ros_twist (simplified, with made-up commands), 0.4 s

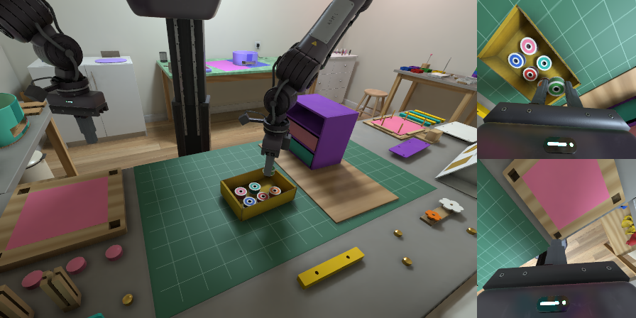R 357 -196 162, 0 0 -100, -10 -100 0, 0. L 360 289 75, 1 -1 -100, -95 32 -1, 34. Base. Camera 879 157 455, -83 6 -56, 4 100 5

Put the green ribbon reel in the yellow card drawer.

right_twist: {linear: {x: 0.000, y: 0.000, z: 0.000}, angular: {x: 0.00, y: 0.00, z: 0.00}}
right_gripper: {position: 0.000}
left_twist: {linear: {x: -0.001, y: -0.003, z: -0.039}, angular: {x: 0.00, y: 0.00, z: 0.00}}
left_gripper: {position: 0.030}
cmd_vel: {linear: {x: 0.000, y: 0.000}, angular: {z: 0.000}}
